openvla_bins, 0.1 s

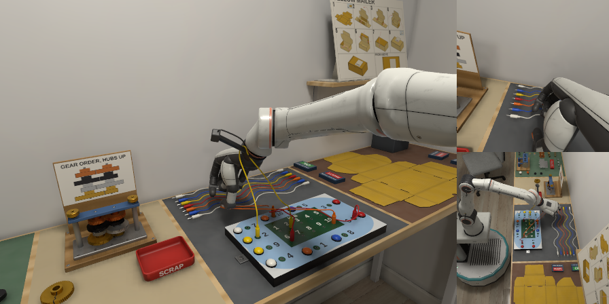R -40 135 767, -34 91 23, -23 -32 92, 18, tips 2 35 156, 25 88 157, 9 62 105, -14 58 94, -30 56 85. Base. Camera 419, -3 -95 -31

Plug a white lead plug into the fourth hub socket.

125 136 131 124 123 137 8 130 130 127 128 128 128 128 128 128 128 128 128 128 128 128 128 128 129
